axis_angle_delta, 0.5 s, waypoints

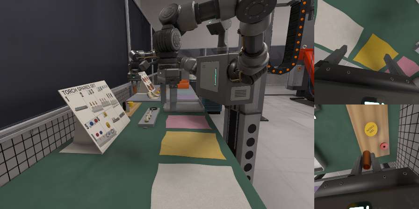R 533 -545 147, 1 0 -100, 95 -32 1, 25. L 504 383 216, 0 0 -100, 0 -100 0, 110. Base. Camera 667 945 349, -21 -95 -23, -97 22 -3

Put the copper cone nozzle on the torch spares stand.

right position: -0.2 20.2 0.0; rotation: -0.05 1.00 0.00 0.5; gripper: 0.0
left position: 0.0 0.0 0.0
base: 0.0 0.0 0.0
